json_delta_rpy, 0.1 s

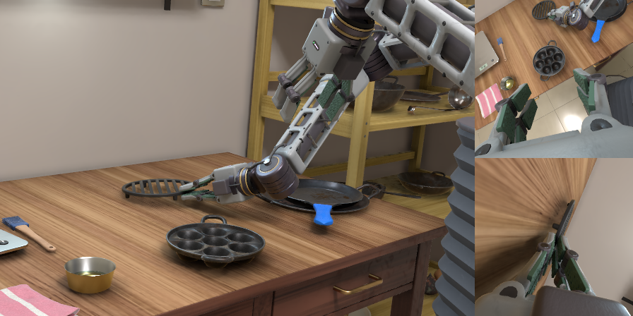R 605 -546 35, 67 -66 -34, 24 -24 94, 7. L 521 -26 328, 16 -52 -84, -96 -29 0, 75. Camera 881 1061 499, -22 -95 -23, -97 21 8

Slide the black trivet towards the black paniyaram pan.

{"right": {"position": {"x": -11.2, "y": 14.5, "z": 0.1}, "grip": 0.00}}
